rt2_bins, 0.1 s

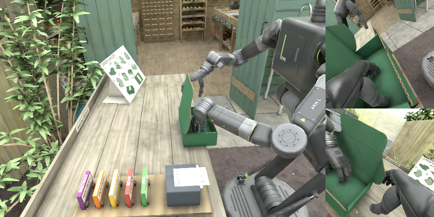R 456 -142 987, 17 29 -94, 94 25 25, 72, tips 15 5 124, 20 93 125, 4 89 125, -13 90 122, -28 93 108. L 452 66 879, 1 3 -100, -15 99 3, 70, tips 15 -4 124, 21 -89 126, 4 -89 125, -12 -90 122, -28 -92 108. Base. Camera 589 888 1519, 3 -86 -51, -100 0 -5

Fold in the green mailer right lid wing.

0 128 138 129 128 128 128 72 128 128 128 128 127 128 128 128 128 128 128 128 128 128 128 128 128 128 128 128 128 56 128 128 128 128 128 128 128 128 128 128 128 128 128 128 128 128 128 128
